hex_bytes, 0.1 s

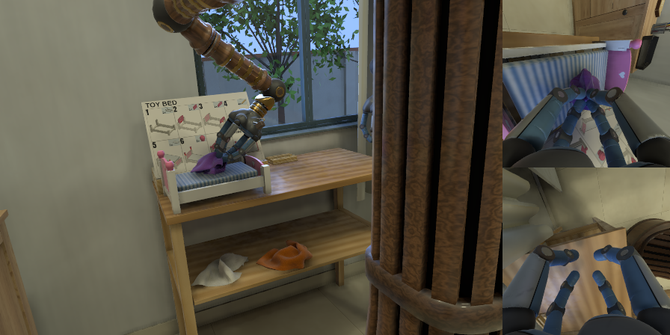R 495 290 1352, 0 100 0, -63 0 -78, 46, tips 0 -33 179, 33 0 179, 0 33 179, -33 0 179. L -119 250 1118, -68 68 -25, -21 -52 -83, 7, tips 0 14 180, 14 0 180, 1 -13 180, -13 0 180. Base. Camera 1144, -2 26 97, 100 8 0

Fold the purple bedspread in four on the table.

800800800800800800C3D80080080080080080080080080080080080081E7E17F382A829801FFF800800800800800800800800800800800800800800800
